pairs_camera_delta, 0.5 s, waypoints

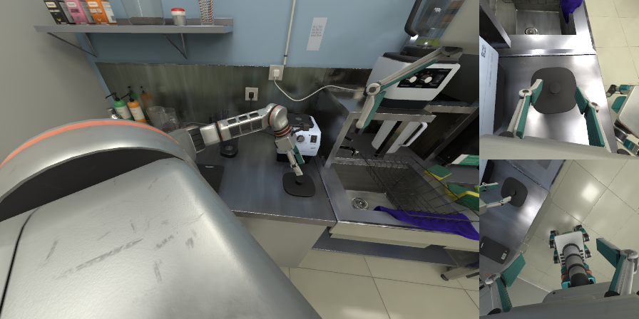R 262 -18 233, 0 76 65, 62 51 -60, 144. L 273 30 727, 51 77 38, -38 60 -70, 72. Camera 1420, 0 -76 -65

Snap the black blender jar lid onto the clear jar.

R: position x=+0 y=+0 z=+0 rotation rx=+0.0 ry=+0.0 rz=+0.1 grip=+1 | L: position x=+19 y=+67 z=+53 rotation rx=+0.2 ry=+1.8 rz=+1.7
